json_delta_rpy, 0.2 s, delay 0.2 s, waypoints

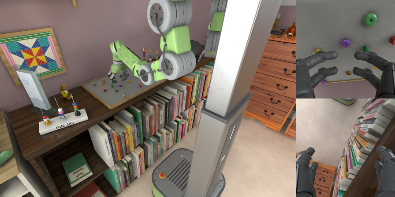R 252 -525 85, 0 0 -100, 91 41 0, 126, tips 18 -74 147, 18 74 147, -18 74 147, -18 -74 147. L 562 133 51, 33 -9 -94, 26 97 0, 30, tips 18 23 130, 18 -23 130, -18 -24 131, -18 23 131. Base. Camera -303 665 549, 61 -57 -55, -69 -72 -3

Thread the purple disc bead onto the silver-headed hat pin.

{"right": {"position": {"x": 0.0, "y": 0.5, "z": 0.3}}, "left": {"position": {"x": 0.0, "y": 0.2, "z": 0.0}, "rotation": {"roll": -0.2, "pitch": -0.2, "yaw": 0.4}, "thumb": {"thumb_x": 0.0, "thumb_y": -0.5, "thumb_z": 1.0}, "index": {"index_x": 0.0, "index_y": 0.4, "index_z": 0.8}, "middle": {"middle_x": 0.0, "middle_y": -0.1, "middle_z": -0.1}, "ring": {"ring_x": 0.0, "ring_y": 0.1, "ring_z": -0.1}}}
